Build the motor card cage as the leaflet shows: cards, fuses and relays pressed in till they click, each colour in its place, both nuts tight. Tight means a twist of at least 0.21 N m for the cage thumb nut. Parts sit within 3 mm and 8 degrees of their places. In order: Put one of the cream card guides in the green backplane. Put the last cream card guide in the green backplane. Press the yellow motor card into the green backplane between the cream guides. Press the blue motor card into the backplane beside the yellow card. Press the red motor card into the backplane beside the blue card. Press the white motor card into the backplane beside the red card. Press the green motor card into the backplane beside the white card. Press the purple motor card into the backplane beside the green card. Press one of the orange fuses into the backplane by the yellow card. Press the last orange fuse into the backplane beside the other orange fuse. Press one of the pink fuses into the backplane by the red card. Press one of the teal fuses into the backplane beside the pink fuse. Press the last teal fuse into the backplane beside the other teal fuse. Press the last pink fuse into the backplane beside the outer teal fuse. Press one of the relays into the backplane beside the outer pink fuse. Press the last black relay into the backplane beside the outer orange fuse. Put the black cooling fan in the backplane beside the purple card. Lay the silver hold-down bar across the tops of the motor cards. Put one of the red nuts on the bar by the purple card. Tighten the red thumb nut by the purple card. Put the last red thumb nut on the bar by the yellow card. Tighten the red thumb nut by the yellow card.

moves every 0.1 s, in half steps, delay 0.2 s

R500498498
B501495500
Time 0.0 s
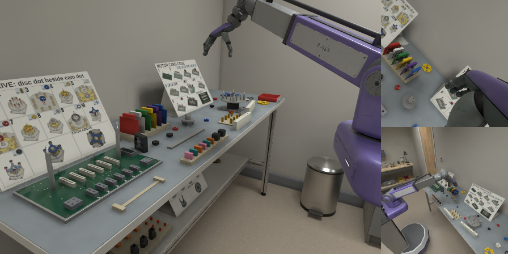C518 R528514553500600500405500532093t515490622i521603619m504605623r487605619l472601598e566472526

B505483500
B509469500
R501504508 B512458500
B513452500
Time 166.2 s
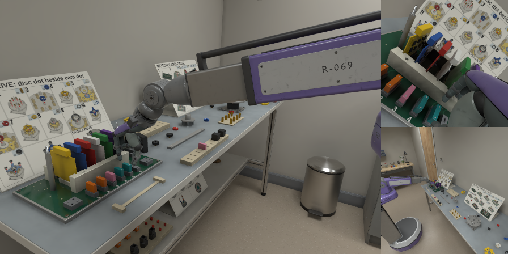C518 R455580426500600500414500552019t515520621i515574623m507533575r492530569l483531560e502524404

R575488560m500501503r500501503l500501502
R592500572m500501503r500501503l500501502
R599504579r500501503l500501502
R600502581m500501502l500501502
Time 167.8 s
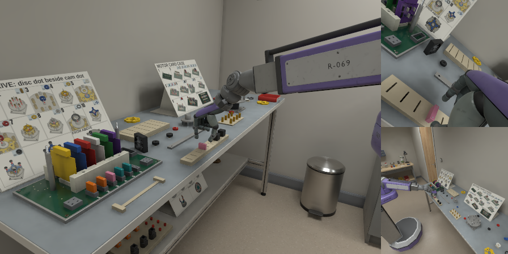C518 R512582472499600499414500551020t515520621i515575623m506536587r492532578l482532570e551525441

hold
R498508498
R497520496
R496526498
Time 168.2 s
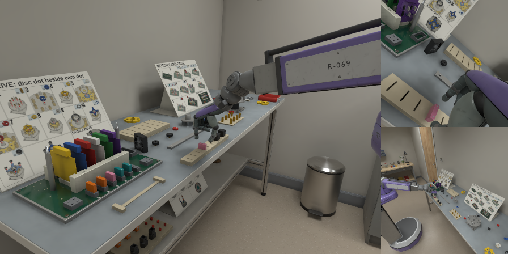C518 R512582472500600500414500551020t515520621i515575623m506536587r492532578l482532570e551525441

R498524498
R500514498
hold
hold
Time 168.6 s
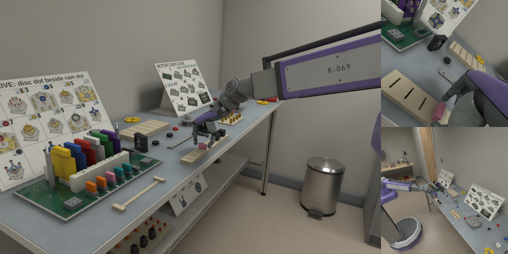C518 R511588472500600500414500551020t515520621i515575623m506536587r492532578l482532570e550530441

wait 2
R500502500t500502500i500499500
R500504500t500504500i500497500
R500504500i500497500
Rt500503500i500496500
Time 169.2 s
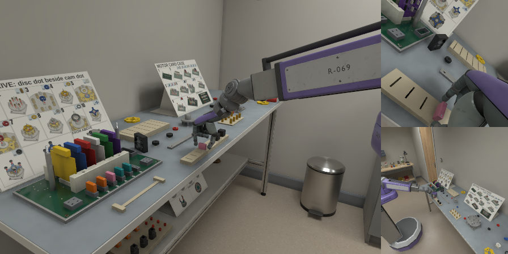C518 R511588472500600500414500551019t515521621i515574623m506536587r492532578l482532570e550530441

Rt500503500
Ri500497500
Rt500503500i500497500
Rt500503501i500497500
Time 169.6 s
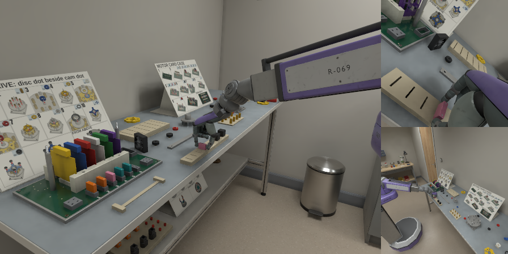C518 R511589472500600500414500551013t515525622i516570623m506536587r492532578l482532570e550531441

Rt500503501i500496500
Rt500503499m500500499
Rt501509496i501490498m500499497r500499497l501500498
Rt501516494i502483496m500498496r500499496l502499496
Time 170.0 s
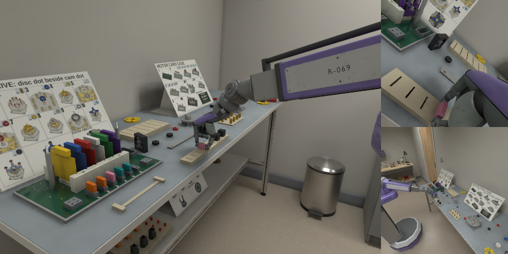C518 R511589472500600500414500551010t515527623i515568623m506536587r492532578l482532570e550531441

Rt501517494i502483496m500498496r500499496
R502494500i503483496m500498496r500499496l502499496
R502476500t502517495m500498496r500499496l501499496
R500454498m500499496r500499496l501499496
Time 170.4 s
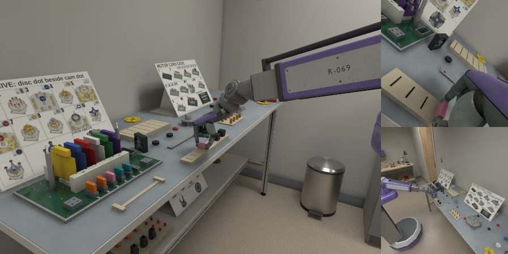C518 R511588472500600500414500551007t515528621i515566623m506534582r492531574l483531566e550531441

R493432493m500499496r500499496l501499496
R482426486m500499496r500499496l501500497
R465440475m500499496r500499496
R450464463m500499496r500499496l500501498
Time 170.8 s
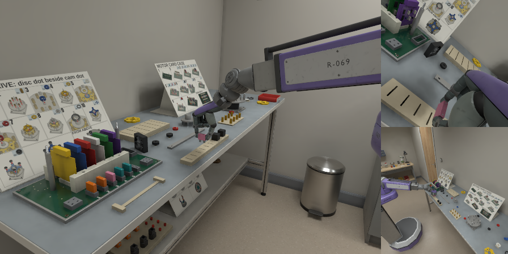C518 R510578471500600500414500551007t515528621i516566623m506533578r492529570l484530561e550523440

R430484449m500499496r500499496
R414496434500500500500
R403500427m500500497r500500497l500501499
R399500424500500500500
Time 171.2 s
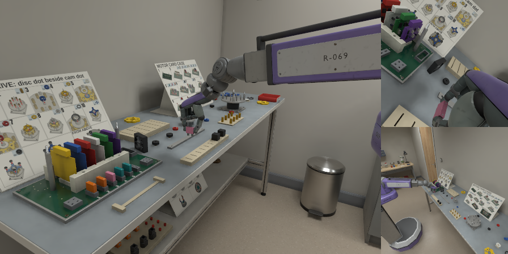C518 R497571462500600500414500551006t515528621i516566623m507531573r492528566l483530558e541516433

R399500424
R401500425m500501499r499501498
R408500430
R421506439
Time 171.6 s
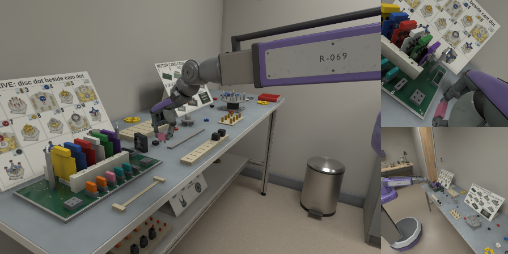C518 R472571443501600500414501551006t515528621i516566623m507532571r492528564l483531557e518516417

R441526456
R463544471
R482550486
R495542495
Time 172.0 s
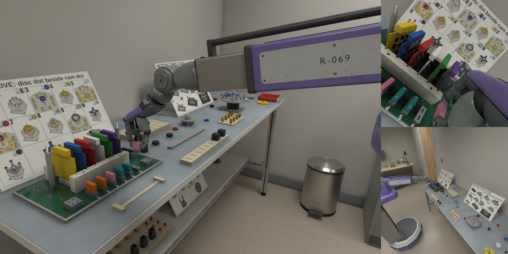C518 R459577433501600500414501551006t515528621i516566623m507533570r492529564l483531557e505521409

R502526498
hold
Rt503517494
hold
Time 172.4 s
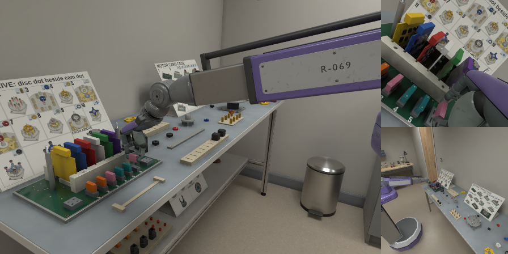C518 R458583432501600500414500551006t515528621i516566623m507533570r492529564l483531557e505526409

hold
R502500500502504502500
R504500499503506504500
R504502499
